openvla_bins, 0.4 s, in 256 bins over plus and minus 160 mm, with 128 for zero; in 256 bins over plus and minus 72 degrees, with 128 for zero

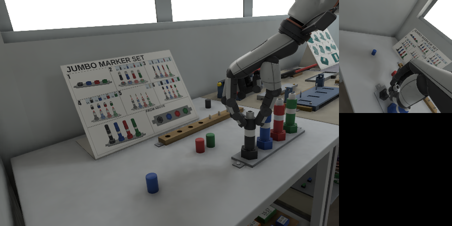R 196 11 552, 10 94 32, -91 -4 42, 17, tips 21 48 176, 34 85 178, 8 87 178, -14 59 81, -31 59 73. Base. Camera 1167, -10 -94 -32

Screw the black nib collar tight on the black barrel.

128 128 127 131 159 138 4 128 128 128 128 128 128 128 128 128 127 130 126 128 129 128 128 128 128
